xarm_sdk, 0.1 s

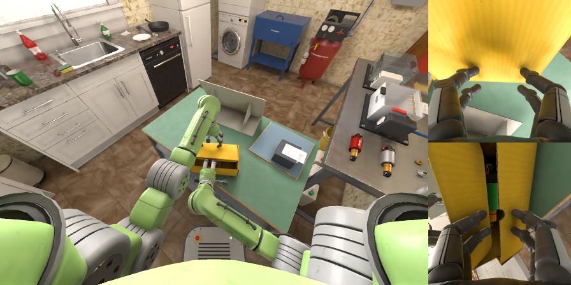R 426 19 888, 81 -9 -58, -58 6 -81, 41, tips 18 -29 147, 18 28 147, -18 29 147, -18 -24 146. L 550 20 929, 1 -1 -100, 8 100 0, 70, tips 18 43 147, 18 -43 147, -18 -43 146, -18 43 146. Base. Head 0 54. Camera 104 0 1553, 58 0 -81, 0 -100 0
right.set_servo_cartesian([426.4, 19.1, 887.9, -125.6, -0.1, -96.4])
right.set_gripper_position(279)
right.move_thumb(17.9, -29.3, 147.3)
right.move_index(18.4, 28.1, 146.7)
right.move_middle(-18.4, 28.6, 146.6)
right.move_ring(-18.4, -23.7, 145.8)
left.set_servo_cartesian([550.3, 20.5, 928.9, -179.7, 0.7, 175.2])
left.set_gripper_position(475)
left.move_thumb(18.2, 43.0, 146.6)
left.move_index(18.4, -43.4, 146.7)
left.move_middle(-18.4, -43.1, 146.2)
left.move_ring(-18.4, 42.9, 146.4)
base.move(0.0, 0.0, 0.0)
head.move(0.1, 54.4)

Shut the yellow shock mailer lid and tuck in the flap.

right.set_servo_cartesian([427.5, 19.0, 890.4, -125.1, 0.1, -96.5])
right.set_gripper_position(277)
right.move_thumb(17.9, -30.3, 146.4)
right.move_index(18.4, 26.8, 146.7)
right.move_middle(-18.4, 26.0, 146.6)
right.move_ring(-18.4, -35.6, 146.8)
left.set_servo_cartesian([546.2, 21.4, 918.2, -180.1, 0.0, 175.0])
left.set_gripper_position(468)
left.move_thumb(20.0, 42.1, 146.7)
left.move_index(18.4, -42.8, 146.6)
left.move_middle(-18.4, -43.4, 146.2)
left.move_ring(-18.4, 43.2, 146.4)
base.move(0.1, -0.1, 0.0)
